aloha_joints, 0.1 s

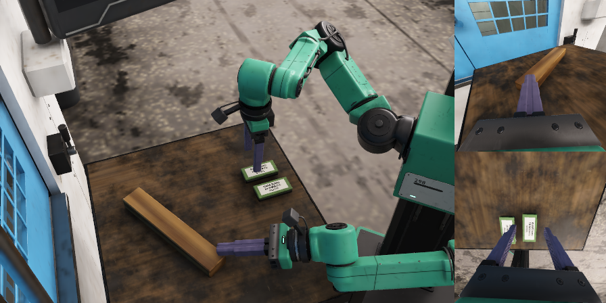R joints 58 135 -32 124 126 -102 -126, 227 -449 70, 1 -3 -100, -75 -66 1, 60. L joints 91 -23 -106 45 -29 4 -50, 471 -406 50, 33 -91 -23, -94 -34 0, 0. Torso joints 571. Camera 901 -150 847, -61 -33 -72, -44 90 -4
[1.584, -0.405, -1.842, 0.780, -0.504, 0.076, -0.874, 0.00, 1.011, 2.348, -0.560, 2.172, 2.198, -1.780, -2.203, 0.75, 0.571]

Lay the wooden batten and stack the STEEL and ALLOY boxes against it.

[1.575, -0.408, -1.886, 0.814, -0.262, 0.016, -1.083, 0.00, 1.100, 2.360, -0.621, 2.229, 2.215, -1.797, -2.248, 0.75, 0.571]
